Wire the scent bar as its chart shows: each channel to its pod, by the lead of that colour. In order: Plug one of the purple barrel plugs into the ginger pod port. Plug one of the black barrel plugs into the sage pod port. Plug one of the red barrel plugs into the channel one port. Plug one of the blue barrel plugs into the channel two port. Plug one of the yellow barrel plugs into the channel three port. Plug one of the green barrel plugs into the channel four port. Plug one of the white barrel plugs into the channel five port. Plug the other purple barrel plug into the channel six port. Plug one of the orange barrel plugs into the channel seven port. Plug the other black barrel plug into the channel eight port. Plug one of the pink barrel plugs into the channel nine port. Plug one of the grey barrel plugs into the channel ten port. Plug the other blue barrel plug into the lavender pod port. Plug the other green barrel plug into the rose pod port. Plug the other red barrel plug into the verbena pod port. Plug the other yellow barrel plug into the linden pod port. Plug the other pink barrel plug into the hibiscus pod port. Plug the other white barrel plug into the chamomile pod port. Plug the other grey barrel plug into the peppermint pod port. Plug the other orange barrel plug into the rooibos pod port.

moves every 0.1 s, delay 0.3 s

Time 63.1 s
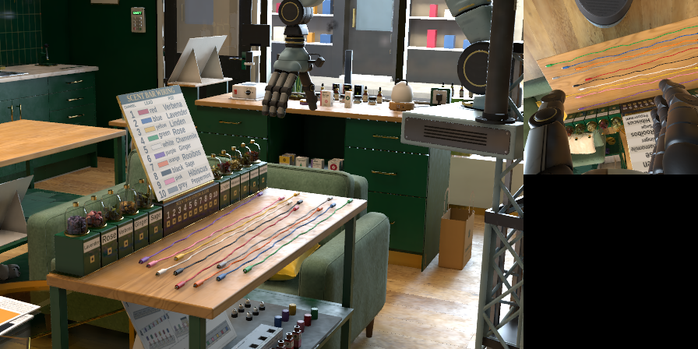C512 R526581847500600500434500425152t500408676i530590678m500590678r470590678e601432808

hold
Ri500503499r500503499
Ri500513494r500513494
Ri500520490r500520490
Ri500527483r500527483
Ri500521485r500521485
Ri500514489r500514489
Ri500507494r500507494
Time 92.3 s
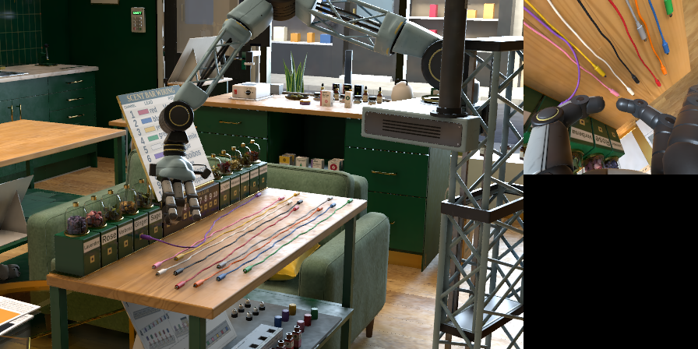C512 R446645752500595468542471414017t500479658i530624657m500519661r470625657e513498823

R506502483504481504500
R507503484503482505500
R507503483503482505500
R507504483503481505500
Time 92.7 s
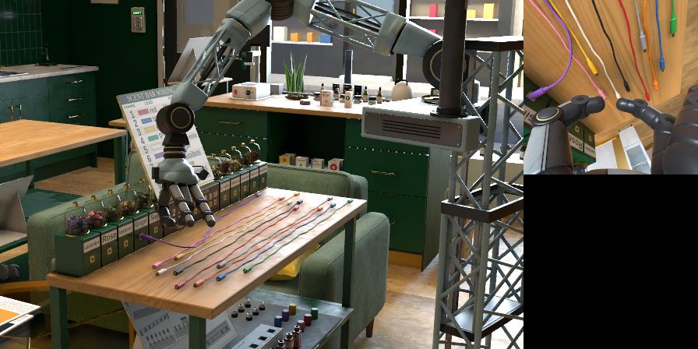C512 R448646746502596473563478425017t500479658i530624657m500519661r470625657e512498817

R507505483502481505500
R508508482501482506500
R509509482501483506500
R510510482501488504500
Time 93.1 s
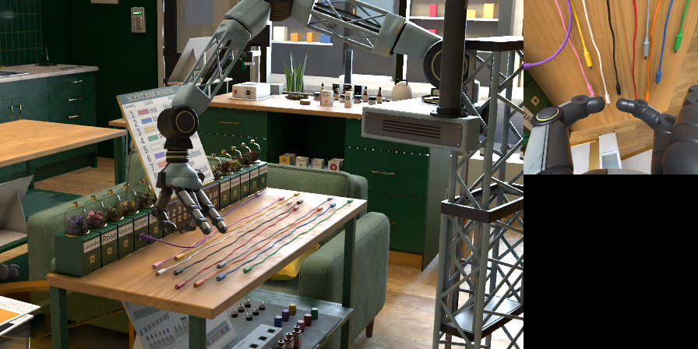C512 R451648739502598478583487447017t500479658i530624657m500519661r470625657e510499811

R508510483501493502500
R505507490
hold
hold
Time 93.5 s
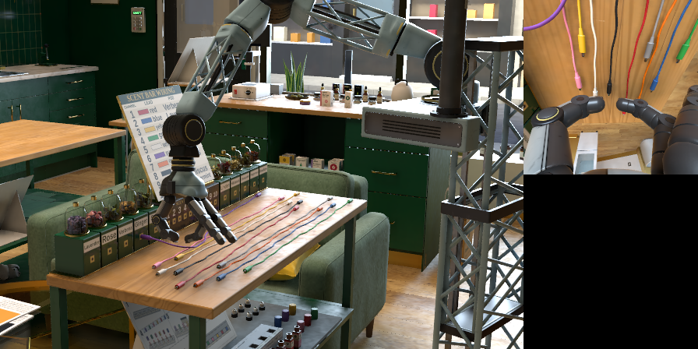C512 R454651732500598479592492462017t500479658i530624657m500519661r470625657e509500807

hold
hold
R499509499500501500500m500499499
R498518498500502501500t500504498i500499501m500494497r500499501
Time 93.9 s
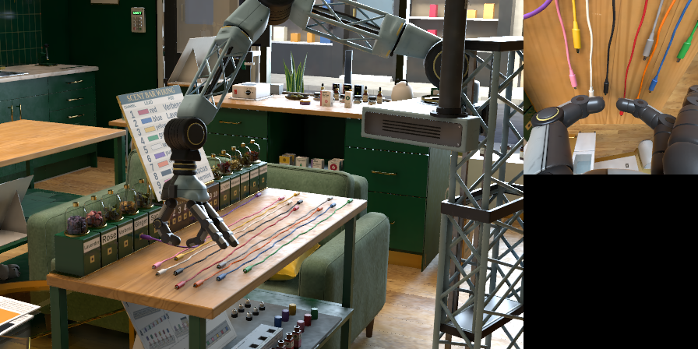C512 R455652731500598480592492463017t500479658i530624657m500519661r470625657e509501804

R497527497500503501500t500502500i500500499m500498500r500499500
R496528497499504501500t500502499i500500499m500497499
R498527498t500506497i500497502m500491496r500497503
R499523499t500499500i500503497m500499500r500503497
R499517499t500500501i500503497m500503502
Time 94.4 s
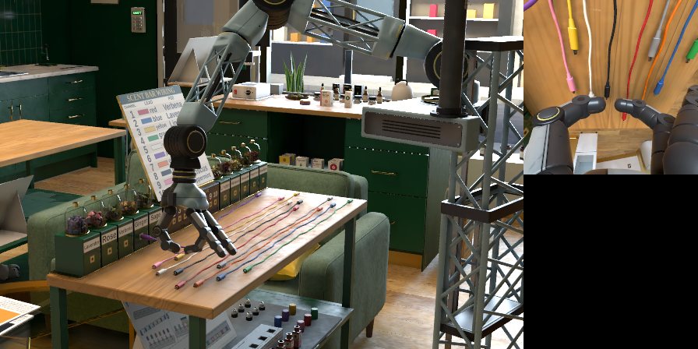C512 R454660730499598480591493460012t500481657i530623659m500516659r470623659e506507801

R500513500i500507494
Rr500502498
R501503501i500506494
hold
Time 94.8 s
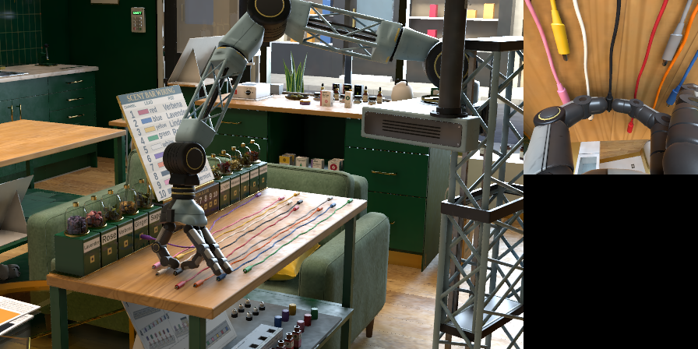C512 R453669729498598479591493458009t500482657i530619662m500514659r470623658e505513800

Rt500499502i500503497
Ri500505495
Rt500498502i500505496
Rt500498502
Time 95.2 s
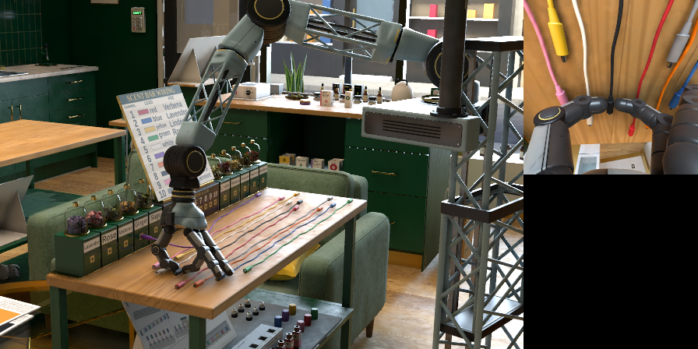C512 R453669729498598479591493459010t500483657i530621660m500516660r470624657e505513799

Ri500503497
Rt500498503i500500499
hold
Rt500502501m500497500
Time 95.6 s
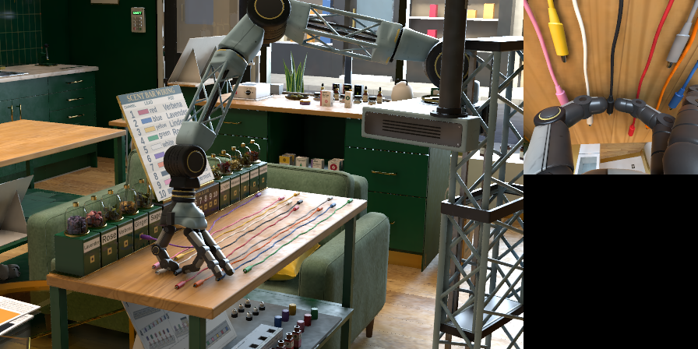C512 R453669729497598479591494459010t500483657i530625657m500516660r470624657e505513799

R501504500t500504501i500501500m500495500
Rm500495500
Rt500501500i500499501m500496498
R502504500t500502499i500496503m500494497r500496503
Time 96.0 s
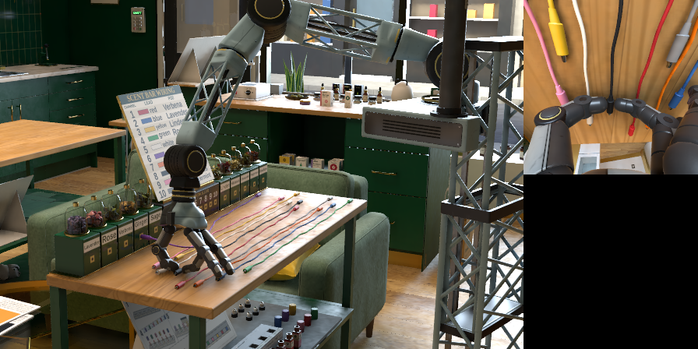C512 R453669729497598479591494459008t500483657i530624656m500515660r470624657e505513799

Ri500496503r500495504
Ri500495504r500496504
Ri500496504r500497503
R502501500t500503499i500496504m500494497r500496504
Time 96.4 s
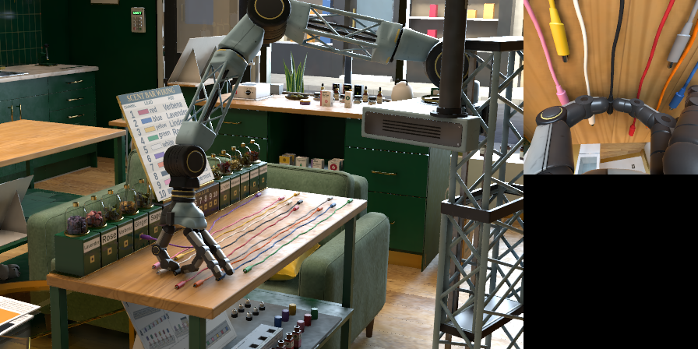C512 R453669729497598479591494458006t500485657i530623658m500513660r470622659e505513799

R502497500i500495504m500493497r500496503
R501493500t500504499i500498502m500492496
R500489501i500498501m500492496r500499500
R500486501t500505498i500497502m500491496r500496503
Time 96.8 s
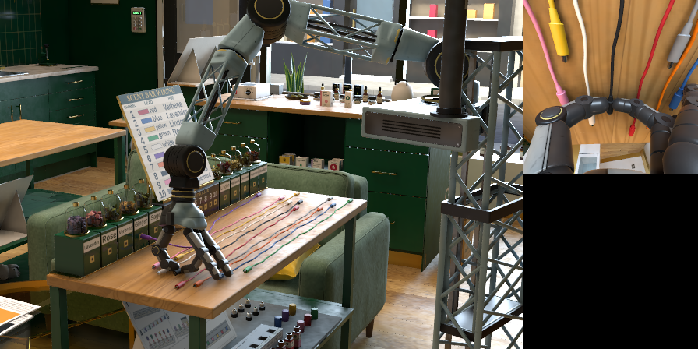C512 R453669729498598479591493459005t500484657i530619662m500513660r470618663e505513799

R501483500t500506497i500495504m500490495r500492505
R501482500t500507497i500492505r500492505
R500483500t500508496i500492505m500489494r500492505
R500487500i500494504m500488494r500492505
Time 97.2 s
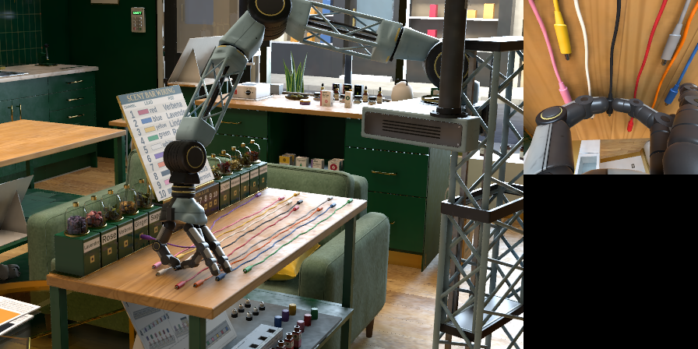C512 R453666729498598479591493458004t500484658i530616664m500512660r470615664e505510800

Ri500492505r500492505
R501499500r500492504
hold
Rt500508495m500488493r500496502
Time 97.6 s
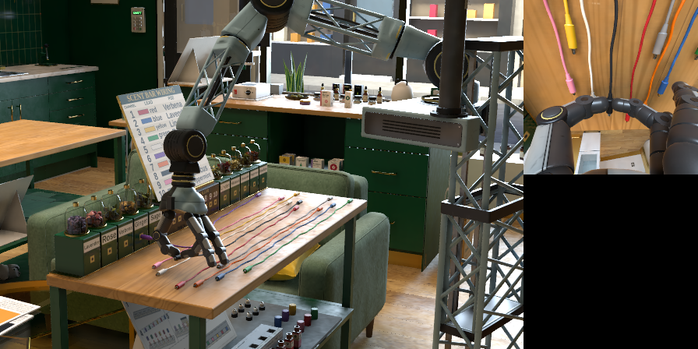C512 R453659729498598479591493458004t500485658i530607670m500512660r470604672e507505801

hold
Ri500498500r500497501
hold
Ri500498501
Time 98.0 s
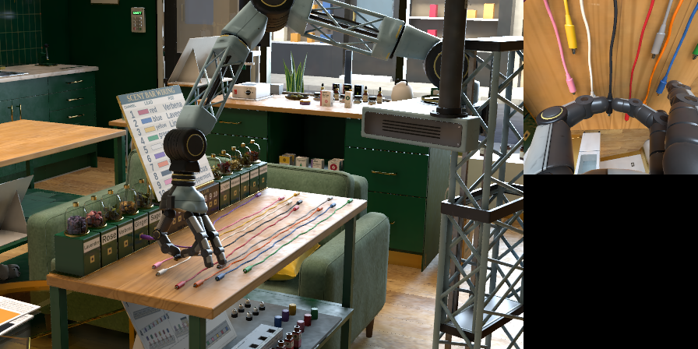C512 R453659729498598479591493458004t500484658i530600674m500511660r470596676e507505802

Ri500496502m500489494
hold
hold
R500488501500504499500
R499477503500508498500
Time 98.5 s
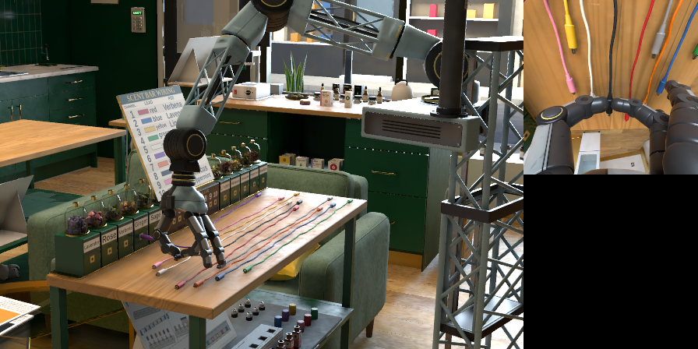C512 R453659729498598479591493458003t500485658i530597676m500511660r470594676e507505802

R499468504499513496500t500509494m500488493
R499468506499517494500t500511493m500485491
R498467508498519493500t500513492m500483489
R498469510498519494500t500514491m500480488
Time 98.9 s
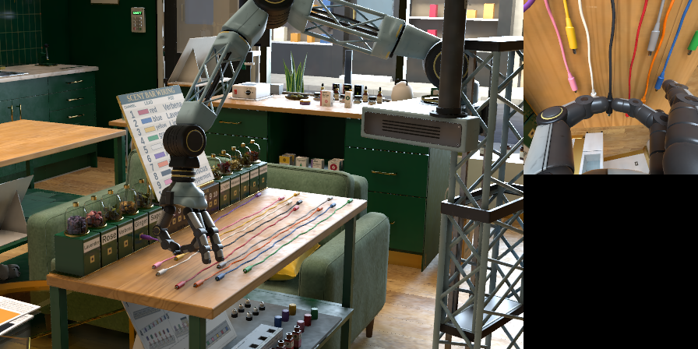C512 R453653730498598479587492452004t500484658i530595676m500511660r470594676e509500803

R498471514497518494500t500516490m500478486
R497475518497518494500t500517488m500476484
R496482525496519494500
R496490529496519494500
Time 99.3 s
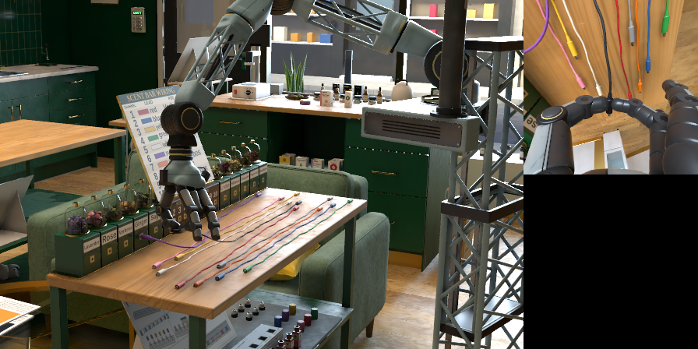C512 R453641733500597477571484431004t500484659i530595676m500511660r470594676e513491807

R497498532496519495500
R497504532495518495500
R498508532495518495500
R498511532495519496500
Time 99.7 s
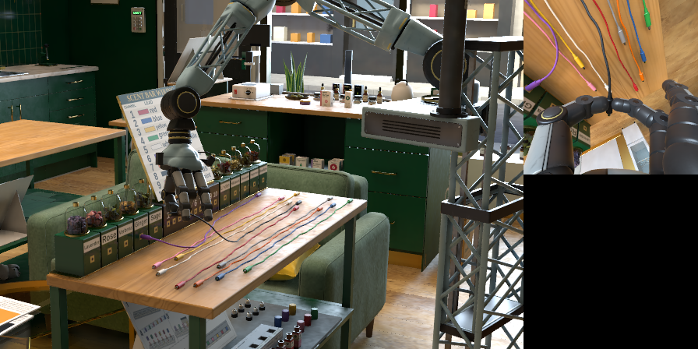C512 R451634743501596472549475416004t500485659i530595676m500511660r470594676e516488817

R499513530495519496500
R500515529494519497500
R499516529494518497500
R498517529494518498500
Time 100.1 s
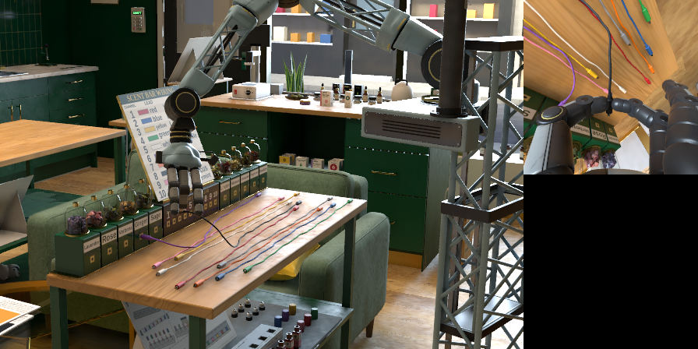C512 R450638756499594466524467409004t500485659i530595676m500511660r470594676e518491828

R496518527494519498500
R495519526493519499500
R493519526493519499500
R492520526494518500500
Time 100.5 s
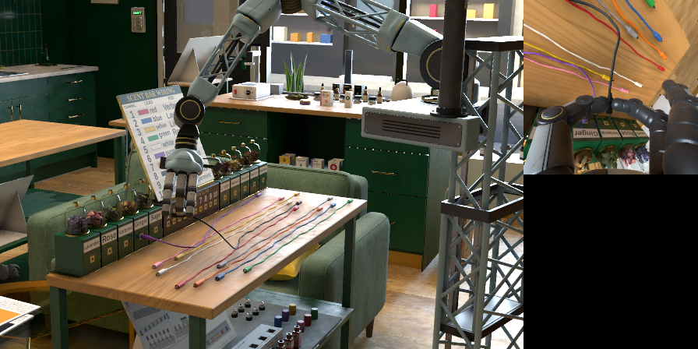C512 R449643765494591460502460408004t500485659i530595676m500511660r470594676e519495836

R490521525494517500500
R489523523495515500500
R488520521496510500500
R490515515498505501500
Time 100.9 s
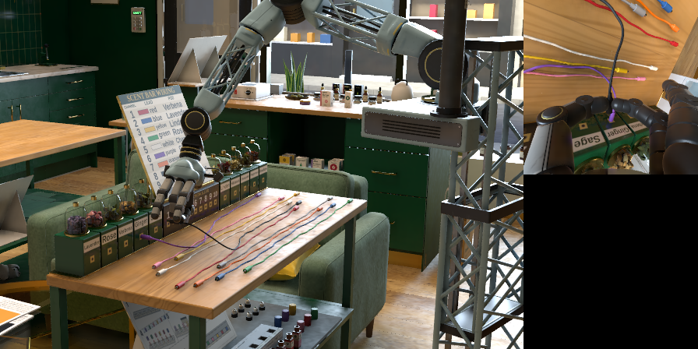C512 R446652777483587454475451416004t500485659i530595676m500511660r470594676e522505850

R494508508t500516489i500499500m500478486
Rt500513490i500498500m500482489r500499501
Rt500511493i500497501m500486493r500497501
Rt500509494i500499501m500489495r500498501
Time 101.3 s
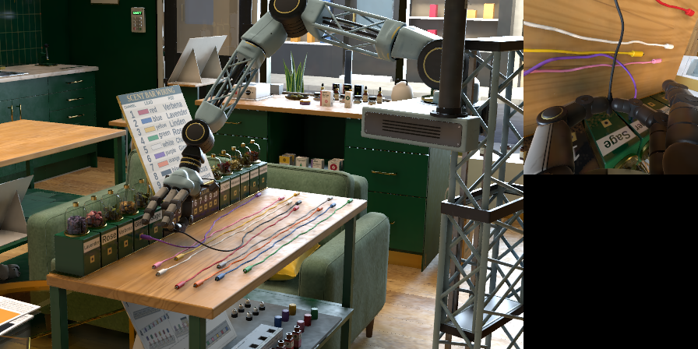C512 R442659784478585453464448423004t500485659i530595676m500511660r470594676e523512855

Rr500499500
Ri500501500m500489494r500502499
Ri500515492r500513494
Rr500515492
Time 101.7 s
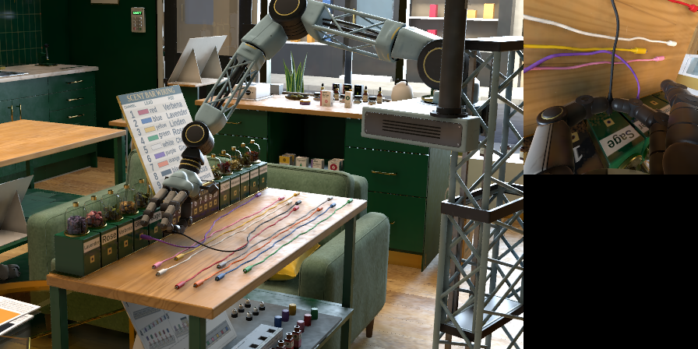C512 R441660784477585453465447423004t500485658i530593677m500512661r470592677e523513856

Ri500515491r500515491
Ri500515490r500515490
Ri500514490r500514490
Ri500512491r500511492
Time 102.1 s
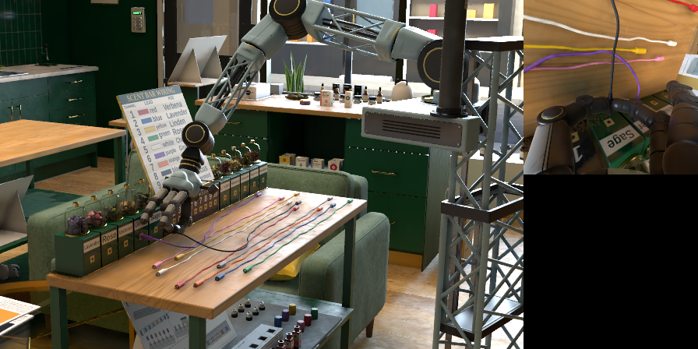C512 R441660784477585453465447423004t500485658i530603672m500512661r470602672e523513855

Ri500509493r500507495
Ri500506495r500505497
hold
hold
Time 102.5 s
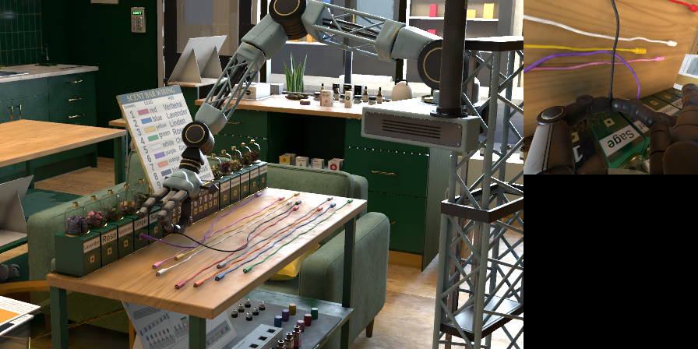C512 R441660784477585453465447423004t500485658i530620661m500512661r470619661e523513855

R495500502501499500500
R491501504
R491501504
R495501503
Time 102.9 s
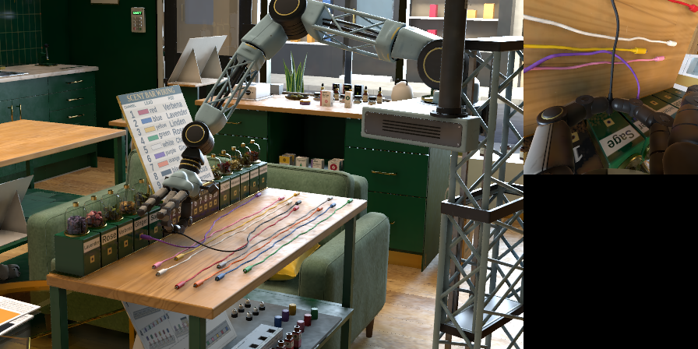C512 R441660784477585453465447423004t500485658i530624658m500512661r470624658e523513855

R496499502
R497499501
R497500502
R497500502
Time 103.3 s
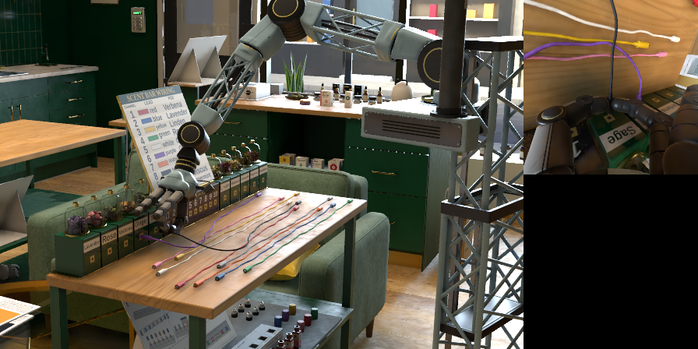C512 R438660786477585453465448422004t500485658i530623658m500512661r470624658e522515855

hold
R498499501
hold
hold
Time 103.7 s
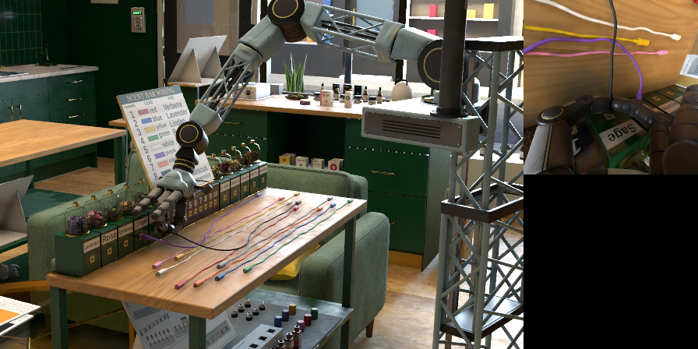C512 R437660786477585453465448422004t500485658i530623658m500512661r470624658e522515854

Rt500504498i500500499m500494497
R499500501t500508496i500497502m500488493r500497503
Rt500512493i500494505m500482489r500493506
Rt500515491i500494505m500477485r500491507
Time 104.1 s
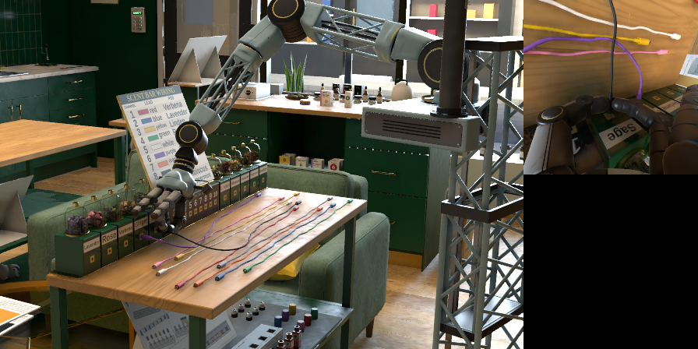C512 R437660786477585453465448422004t500485658i530623658m500512661r470624658e522515854

Rt500516489i500495504m500475483r500491507
Rt500517488i500496503m500474482r500491507
Rt500518488i500496503
R498501502r500491506
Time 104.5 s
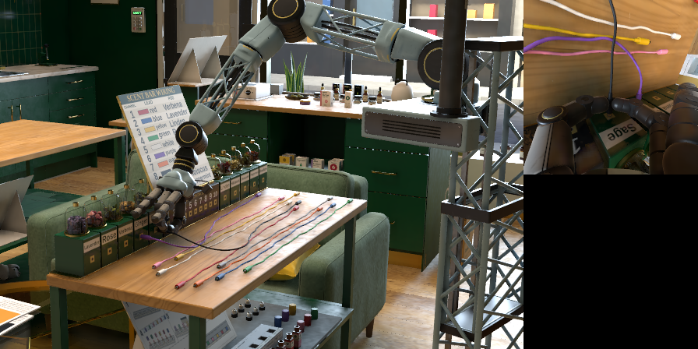C512 R437660786477585453465448422003t500485659i530614666m500511661r470618663e522515855

R497501502i500498502
R495501503
R494501504
R492500504i500497502r500492506
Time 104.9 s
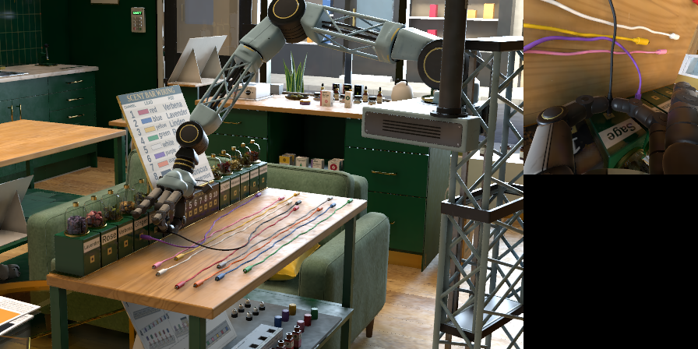C512 R436660786477585453466447422003t500485659i530609669m500511661r470617664e522516855

R492501504t500518487i500496502
R490501505
R489501506
R491501505t500518488i500496502
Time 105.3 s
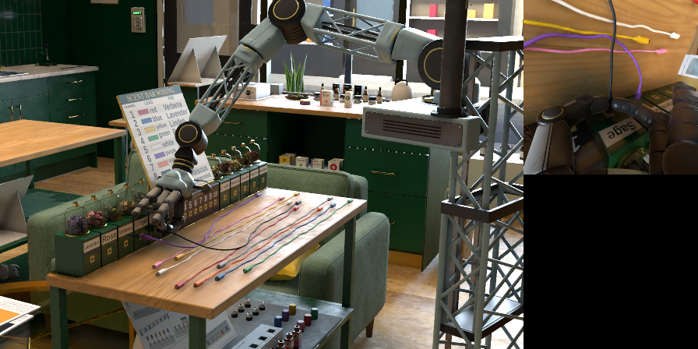C512 R436660786477585452466447422003t500485659i530607671m500511661r470617664e522517856

R491500505
Ri500495502
R494500503
R497500502i500496502
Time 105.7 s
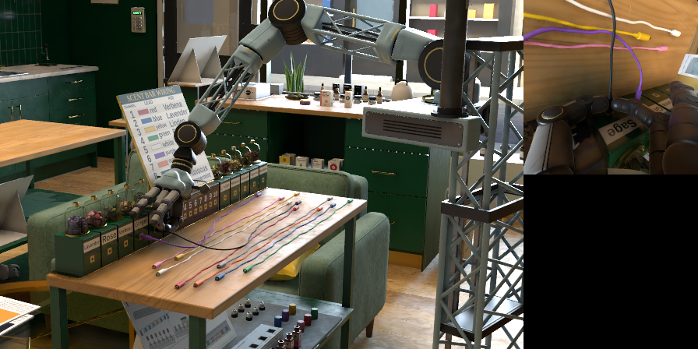C512 R435660787476585452467447422003t500485659i530603673m500511661r470617664e522517856

R499501501i500496502
R500501501
R498501502
R496501503
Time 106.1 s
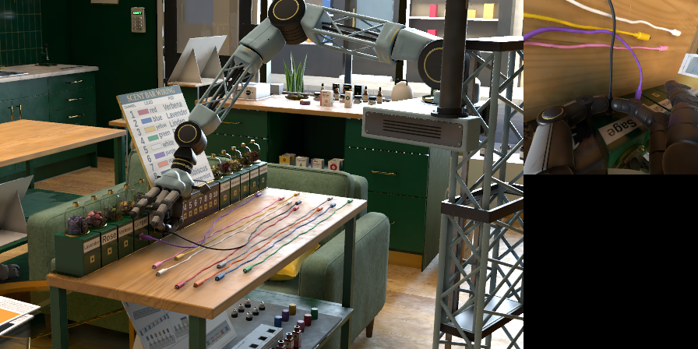C512 R435660787476585453467447422003t500485659i530597675m500511661r470617664e522517856

R495500504
R494501504
hold
R495501503
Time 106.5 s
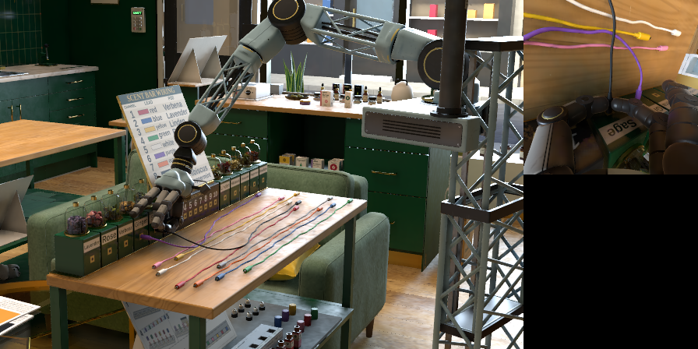C512 R435660787476585453467447422003t500485659i530595677m500511661r470617664e522517856

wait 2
R497501502t500509494m500486492r500496503
R498501502t500499500m500499500r500499500
Rm500501500r500499500
Rt500499500r500500501
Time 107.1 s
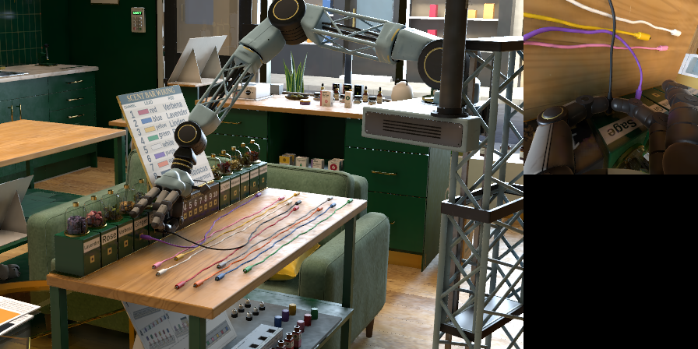C512 R435660787476585453467447422003t500485659i530595677m500511661r470617664e522517856

R498501501t500499500m500501500r500498502
R499500501t500498500m500501500r500498502
R501496503t500494500i500502499m500505500r500498501
R503492505t500493499i500516492m500508499r500503498
